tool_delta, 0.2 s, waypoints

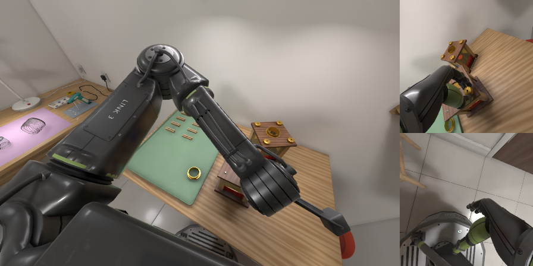R 267 980 -258, -37 77 52, 51 64 -57, 96, tips 15 -12 123, 21 106 124, 4 106 125, -13 107 122, -28 104 102. L 176 402 152, 0 100 -1, -57 -1 -82, 17, tips 15 -31 124, 23 -62 126, 6 -63 125, -10 -43 56, -22 -41 51. Base. Head 19 48. Camera 1425, 0 74 67, 100 0 0

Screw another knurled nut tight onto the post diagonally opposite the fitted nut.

R500499500500500500500i500500500r500500500 L502499502500500500486t503479493i498513496m500509496r500500500l501500501 B500500501 E497499
